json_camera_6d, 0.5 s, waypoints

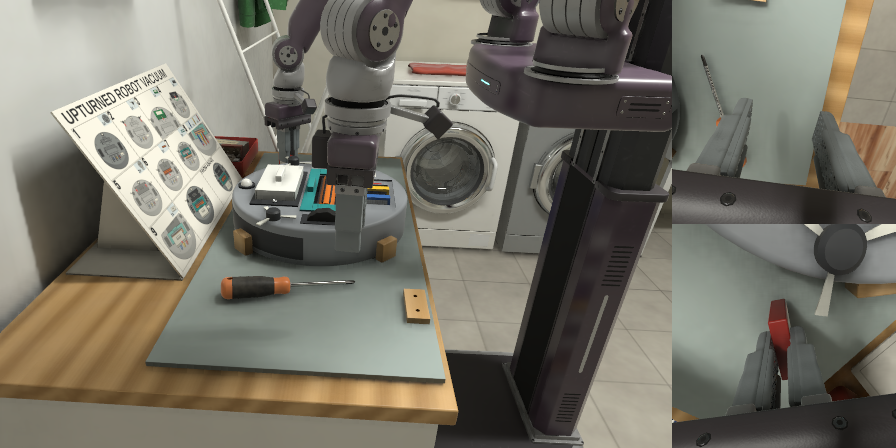R -109 -157 1094, -4 89 46, -70 30 -65, 13. L 18 5 570, -3 89 46, -14 45 -88, 52. Base. Camera 436, 3 -89 -46
{"right": {"position": [-0.109, -0.157, 1.094], "rotation": [0.715, 0.342, -0.610, -0.698, 0.303, -0.648], "gripper": 0.013}, "left": {"position": [0.018, 0.005, 0.570], "rotation": [0.990, 0.093, -0.105, -0.136, 0.451, -0.882], "gripper": 0.052}, "base": [0.000, 0.000, 0.000]}

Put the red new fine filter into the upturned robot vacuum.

{"right": {"position": [-0.072, -0.224, 1.022], "rotation": [0.802, 0.293, -0.521, -0.597, 0.347, -0.724], "gripper": 0.000}, "left": {"position": [0.018, 0.005, 0.570], "rotation": [0.990, 0.094, -0.105, -0.136, 0.450, -0.883], "gripper": 0.052}, "base": [0.000, 0.000, 0.000]}
